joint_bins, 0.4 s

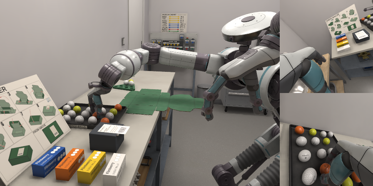R joints 135 27 -103 86 68 -102 120, 872 -138 40, 0 1 -100, 44 -90 0, 21, tips 21 29 153, 23 86 154, 8 54 90. L joints 34 80 47 121 87 -100 24, 518 521 277, 0 0 -100, -100 0 0, 119, tips 21 14 152, 30 -130 154, 6 -130 154. Torso joints 290. Base. Camera 862 1070 494, -17 -95 -28, -98 18 1

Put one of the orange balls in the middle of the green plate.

141 143 129 141 133 125 117 12 128 130 128 128 127 128 128 128 124 128 129 128 128 129 128 129 255 128 128 128 128 128 128 128 128 128 127 128 128 128
